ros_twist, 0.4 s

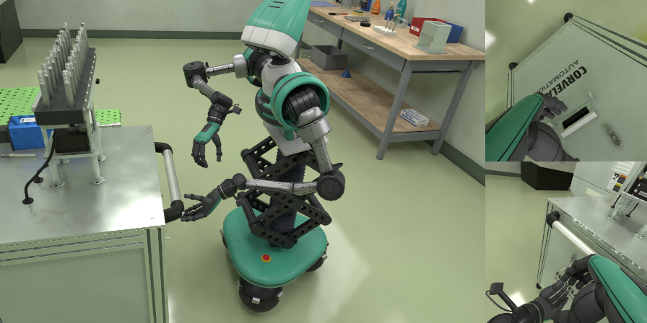R 363 169 321, -16 30 -94, 88 47 0, 47, tips 15 16 125, 21 78 126, 4 78 126, -12 78 122, -27 80 110. L 462 212 156, 99 2 13, -13 0 99, 88, tips 14 4 125, 21 -98 126, 4 -99 125, -13 -99 122, -28 -99 105. Camera 602 1277 1041, -26 -81 -53, -96 26 8

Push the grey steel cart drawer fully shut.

right_twist: {linear: {x: 0.001, y: -0.001, z: -0.001}, angular: {x: 0.00, y: 0.00, z: 0.00}}
right_gripper: {position: 0.048}
right_thumb: {thumb_x: 0.000, thumb_y: 0.000, thumb_z: 0.000}
right_index: {index_x: 0.000, index_y: 0.000, index_z: 0.000}
right_middle: {middle_x: 0.000, middle_y: 0.000, middle_z: 0.000}
right_ring: {ring_x: 0.000, ring_y: 0.000, ring_z: 0.000}
right_little: {little_x: 0.000, little_y: 0.000, little_z: 0.000}
left_twist: {linear: {x: 0.000, y: -0.002, z: 0.000}, angular: {x: 0.00, y: 0.00, z: 0.00}}
left_gripper: {position: 0.088}
left_thumb: {thumb_x: 0.000, thumb_y: 0.000, thumb_z: 0.000}
left_index: {index_x: 0.000, index_y: 0.000, index_z: 0.000}
left_middle: {middle_x: 0.000, middle_y: 0.000, middle_z: 0.000}
left_ring: {ring_x: 0.000, ring_y: 0.000, ring_z: 0.000}
left_little: {little_x: 0.000, little_y: 0.000, little_z: 0.000}
